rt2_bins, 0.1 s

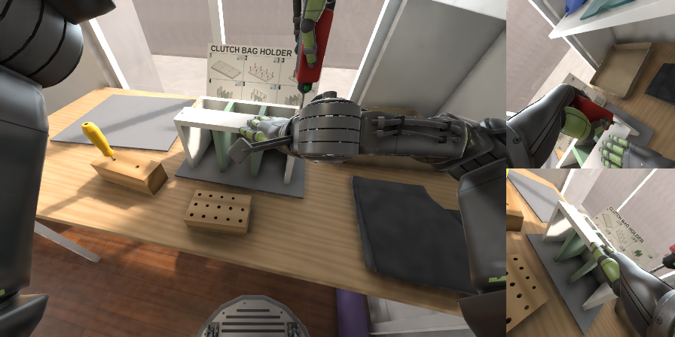R 410 -29 154, 20 6 -98, 93 30 21, 30, tips 56 104 74, 27 143 97, 4 154 101, -18 145 98, -40 123 85. L 490 -100 347, 0 0 -100, -78 62 0, 29, tips 37 -25 122, 19 -74 125, 4 -64 124, -13 -62 120, -28 -87 110. Base. Head 0 47. Camera 97 0 455, 68 0 -73, 0 -100 0

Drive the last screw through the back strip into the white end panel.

0 128 128 128 128 128 128 217 128 128 128 128 128 128 128 128 128 128 129 127 128 128 128 128 128 128 128 128 128 217 128 128 128 128 128 128 128 128 128 128 128 128 128 128 128 128 128 128 128 128
